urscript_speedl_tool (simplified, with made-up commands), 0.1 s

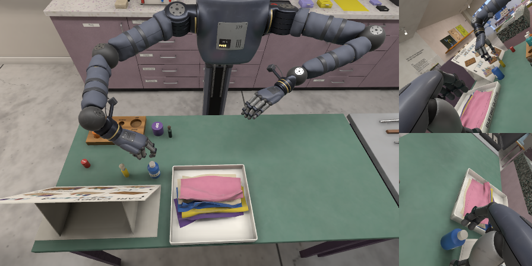R -199 685 414, 0 100 0, 100 0 -10, 61, tips 15 9 125, 24 85 126, 6 85 125, -10 40 66, -21 39 60. L 219 621 561, -44 84 -32, 71 54 45, 65, tips 15 -7 124, 21 -87 126, 4 -87 125, -12 -88 121, -27 -89 109. Base. Camera 826, 2 80 59, 100 -3 0

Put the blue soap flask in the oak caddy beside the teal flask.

right: speedl(in_tool([-0.022, 0.051, 0.012, -0.01, 0.00, -0.55]), a=5)
right: rq_move(93)
right: set_thumb([0.000, 0.000, 0.000])
right: set_index([0.000, 0.000, 0.000])
right: set_middle([0.000, 0.000, 0.000])
right: set_ring([0.000, 0.000, 0.000])
right: set_little([0.000, 0.000, 0.000])
left: speedl(in_tool([0.000, 0.000, 0.000, 0.00, 0.00, 0.00]), a=5)
left: rq_move(82)
left: set_thumb([0.000, 0.000, 0.000])
left: set_index([0.000, 0.000, 0.000])
left: set_middle([0.000, 0.000, 0.000])
left: set_ring([0.000, 0.000, 0.000])
left: set_little([0.000, 0.000, 0.000])
set_base([0.000, 0.000, 0.00])
